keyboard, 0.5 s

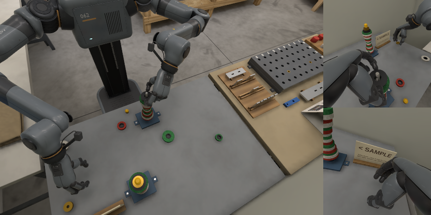R -246 650 78, 22 97 12, 12 10 -99, 45, tips 17 15 124, 26 77 125, 6 77 125, -13 40 66. L -27 548 362, -52 85 3, -6 -8 99, 25, tips 18 -18 107, 27 -75 109, 6 -45 64, -13 -42 57. Camera 1555, 5 87 49, 100 -6 0

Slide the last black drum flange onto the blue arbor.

R> a54 f45 s81 k4 e14 j11 x6 thumb 0 4 0 index 0 -2 0 middle 0 -1 0 L> f4 z2 thumb -1 5 1 index 0 -7 1
